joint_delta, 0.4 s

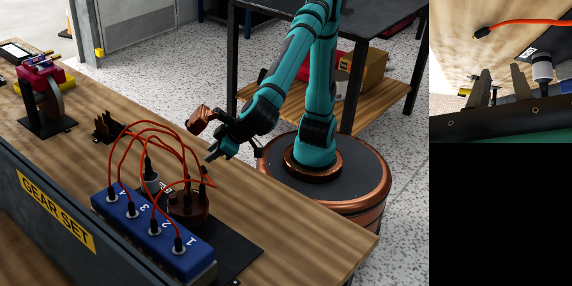R joints -40 9 101 -43 73 85, 671 322 120, 43 -49 -76, 56 81 -20, 30. Camera 1065 1336 929, -30 -76 -58, -93 38 -1

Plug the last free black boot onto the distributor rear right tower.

R529562487515648875500
